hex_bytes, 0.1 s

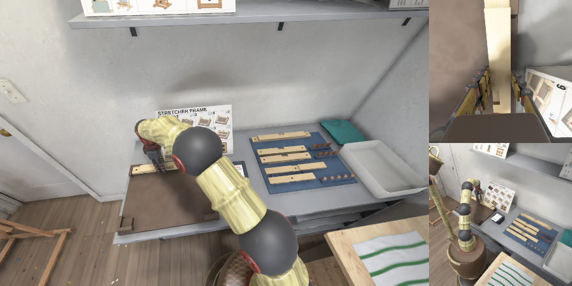R -284 752 500, 0 100 1, -15 -1 99, 39. Base. Camera 1614, 0 75 66, 100 0 0

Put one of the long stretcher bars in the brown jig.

8018047EA8088047FE9E0800800800
